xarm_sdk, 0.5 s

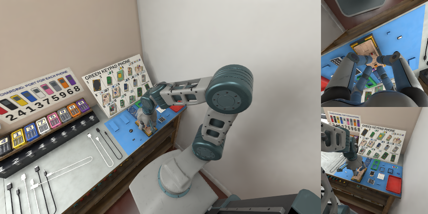R 381 -28 65, 26 7 -96, 83 49 26, 23, tips 0 -21 157, 21 0 157, 0 21 157, -21 0 157. Base. Camera 4 119 666, 54 -37 -76, -57 -82 0
arm.set_servo_cartesian([380.8, -27.9, 65.1, 164.9, 3.6, 119.2])
arm.set_gripper_position(122)
arm.move_thumb(0.0, -20.9, 157.2)
arm.move_index(20.7, 0.0, 157.5)
arm.move_middle(0.0, 21.1, 157.4)
arm.move_ring(-21.2, 0.0, 157.4)
base.move(0.0, 0.0, 0.0)

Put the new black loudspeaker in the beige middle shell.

arm.set_servo_cartesian([384.2, -25.9, 60.4, 171.7, 0.1, 99.6])
arm.set_gripper_position(126)
arm.move_thumb(0.0, -21.3, 157.2)
arm.move_index(21.3, 0.0, 157.5)
arm.move_middle(0.0, 21.9, 157.4)
arm.move_ring(-22.0, 0.0, 157.4)
base.move(0.1, 0.0, 0.0)
